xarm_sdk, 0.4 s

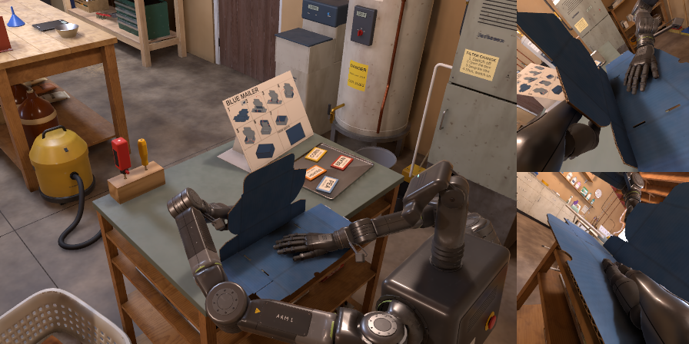R 472 -39 804, 32 35 -88, 59 65 48, 29, tips 56 104 74, 27 144 97, 4 153 103, -18 144 98, -40 122 86. L 618 152 950, 1 -13 -99, -9 99 -13, 49, tips 27 -84 88, 24 -142 98, 4 -154 102, -9 -33 67, -19 -34 63. Base. Camera -187 827 1874, 59 -59 -55, -70 -71 2
right.set_servo_cartesian([471.9, -38.8, 804.2, 151.4, 0.3, 137.9])
right.set_gripper_position(260)
right.move_thumb(55.7, 103.9, 74.2)
right.move_index(26.7, 143.6, 97.2)
right.move_middle(4.2, 153.0, 102.5)
right.move_ring(-17.9, 144.4, 98.2)
right.move_little(-40.0, 121.9, 85.9)
left.set_servo_cartesian([618.2, 151.9, 949.9, -172.7, 0.0, -174.9])
left.set_gripper_position(433)
left.move_thumb(26.7, -83.7, 87.8)
left.move_index(24.5, -141.5, 98.5)
left.move_middle(4.2, -153.7, 101.6)
left.move_ring(-8.8, -32.6, 67.2)
left.move_little(-19.5, -33.7, 62.7)
base.move(0.0, 0.0, 0.0)

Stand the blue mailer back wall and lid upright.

right.set_servo_cartesian([470.3, -40.0, 794.6, 153.4, -0.2, 137.7])
right.set_gripper_position(120)
right.move_thumb(55.5, 103.8, 74.5)
right.move_index(26.7, 141.1, 98.6)
right.move_middle(5.9, 147.2, 108.7)
right.move_ring(-17.1, 137.6, 105.2)
right.move_little(-39.2, 120.1, 88.3)
left.set_servo_cartesian([562.0, 151.2, 947.3, -179.0, 0.2, -174.0])
left.set_gripper_position(431)
left.move_thumb(28.3, -84.1, 85.0)
left.move_index(26.8, -142.9, 97.0)
left.move_middle(4.2, -153.3, 102.0)
left.move_ring(-9.1, -32.7, 67.5)
left.move_little(-18.7, -33.4, 63.4)
base.move(-0.1, -0.2, 0.0)
